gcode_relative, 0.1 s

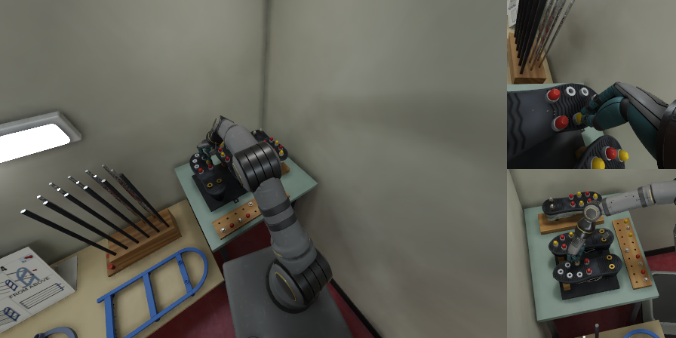R 600 159 948, 0 0 -100, 67 74 0, 0, tips 13 33 104, 20 43 106, 6 48 106. Base. Camera 14 134 1489, 63 -21 -75, -32 -95 0

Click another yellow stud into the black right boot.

G91 G1 X-8.6 Y-8.8 Z6.4 A0.0 B0.0 C-0.7 S7.1
M100 (thumb) 0.2 -1.0 0.3
M100 (index) -0.4 1.5 -0.4
M100 (middle) 0.1 1.2 -0.1
